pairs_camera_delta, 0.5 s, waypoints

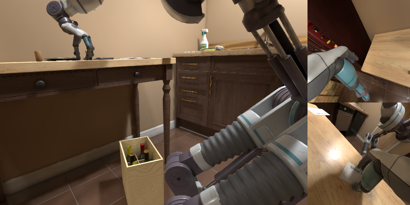R -375 -246 888, 3 97 26, 90 9 -44, 60, tips 22 19 153, 30 98 155, 6 100 154. L -569 -371 460, 3 97 26, 100 0 -9, 119, tips 22 14 152, 30 -130 154, 6 -130 154. Camera 863, -3 -97 -26

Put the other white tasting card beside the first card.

R: position x=+0 y=+2 z=+1 rotation rx=-0.1 ry=+0.5 rz=+0.0 grip=-23 thumb thumb_x=+0 thumb_y=+10 thumb_z=-1 index index_x=+0 index_y=-8 index_z=-1 middle middle_x=+0 middle_y=-7 middle_z=+0 | L: position x=-1 y=+0 z=+0
